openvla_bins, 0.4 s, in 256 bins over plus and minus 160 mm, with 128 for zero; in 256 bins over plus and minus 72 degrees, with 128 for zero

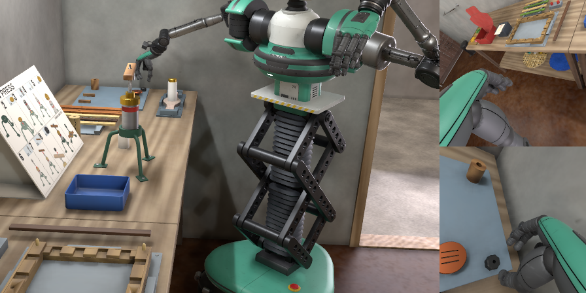R -343 -312 2494, -6 94 35, -80 -25 54, 40, tips 15 19 124, 24 74 125, 6 74 125, -10 41 66, -21 39 60. L 308 -195 1343, -6 93 35, 65 -23 73, 96, tips 15 12 123, 21 -106 124, 4 -106 125, -13 -107 122, -28 -104 102. Base. Camera 1472, 5 -93 -35

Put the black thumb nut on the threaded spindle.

127 139 127 128 128 128 101 128 129 128 128 128 128 128 127 128 128 128 128 128 128 128 128 128 128 128 128 128 255 128 128 128 128 128 128 128 128 128 128 128 128 128 128 128 128 128 128
